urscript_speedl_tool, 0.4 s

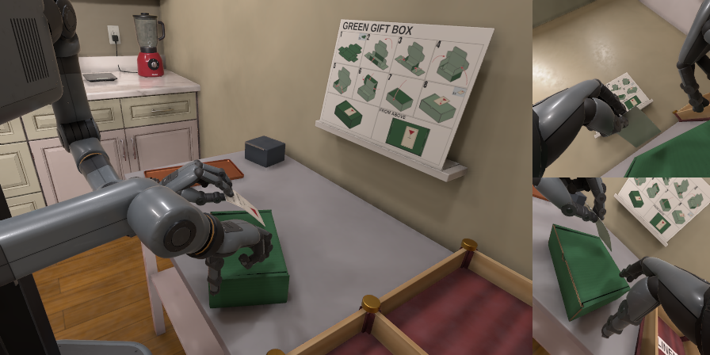R -31 414 463, 14 98 14, 68 -19 70, 96, tips 17 -10 123, 29 102 125, 6 104 124, -13 40 66. L -72 352 620, 87 45 22, -44 89 -11, 0, tips 17 -41 123, 24 -53 124, 6 -53 124, -14 -43 57. Base. Camera 529, 2 45 89, 100 -4 0

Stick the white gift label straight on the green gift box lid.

speedl(in_tool([0.000, 0.000, 0.000, 0.00, 0.00, 0.00]), a=5) # right
rq_move(1) # right
set_thumb([0.000, 0.000, 0.000]) # right
set_index([0.000, 0.000, 0.000]) # right
set_middle([0.000, 0.000, 0.000]) # right
set_ring([0.000, 0.000, 0.000]) # right
speedl(in_tool([0.095, 0.067, 0.018, 0.05, 0.17, 0.12]), a=5) # left
rq_move(255) # left
set_thumb([0.000, 0.000, 0.000]) # left
set_index([0.000, 0.000, 0.000]) # left
set_middle([0.000, 0.000, 0.000]) # left
set_ring([0.000, 0.000, 0.000]) # left
set_base([0.000, 0.000, 0.000])
